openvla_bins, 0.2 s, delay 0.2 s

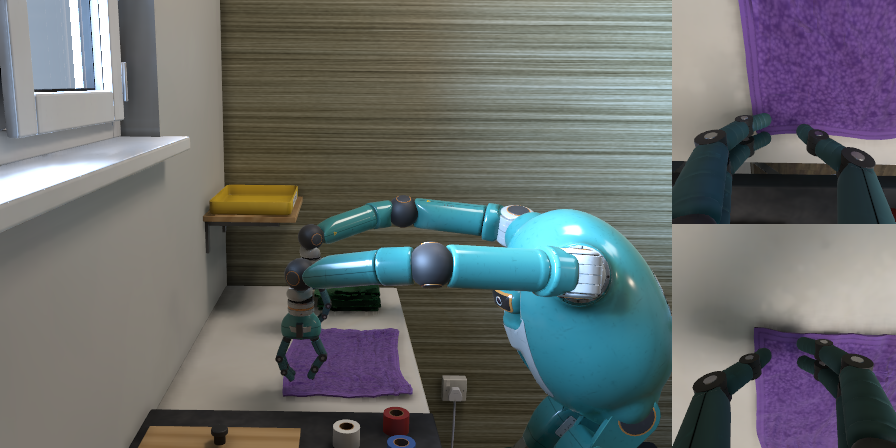R -70 265 1867, 0 98 21, 100 0 1, 28, tips 0 -23 146, 12 22 147, -12 22 147. L -80 340 1505, -1 98 22, 100 1 -3, 27, tips 0 23 145, 12 -22 147, -12 -22 146. Base. Camera 702, 1 -98 -21

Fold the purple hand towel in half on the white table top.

125 133 129 128 128 128 56 128 128 128 128 128 128 128 128 128 124 133 129 128 127 127 55 128 128 128 128 128 128 128 128 128 128 128 128
